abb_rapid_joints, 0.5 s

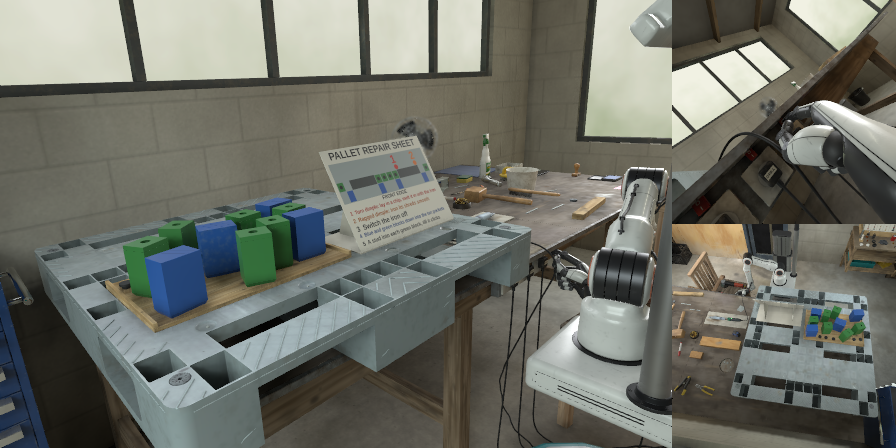R joints 80 60 120 72 129 -147, 399 -399 764, 95 30 6, 27 -92 27, 0, tips 46 110 134, 41 156 172, 7 57 91, -14 54 84, -31 53 78. Torso joints 373. Base. Camera -223 1093 1396, 72 -63 -28, -67 -74 -6
MoveAbsJ [80.3,60.0,120.3,72.2,128.6,-147.1], vmax, fine, tool0;
g_MoveTo 0.0;
Set_thumb [46.5,110.4,133.6];
Set_index [41.0,156.1,172.3];
Set_middle [7.5,57.5,90.6];
Set_ring [-13.9,53.7,83.6];
Set_little [-31.0,52.9,77.7];
Set_torso [373.3];
Set_base [0.0,0.0,0.0];

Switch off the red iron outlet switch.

MoveAbsJ [78.4,60.0,120.0,74.3,128.4,-146.7], vmax, fine, tool0;
Set_thumb [46.5,110.3,133.6];
Set_index [41.5,155.8,172.6];
Set_middle [7.5,57.5,90.5];
Set_ring [-14.1,53.0,83.5];
Set_little [-30.7,52.9,77.6];
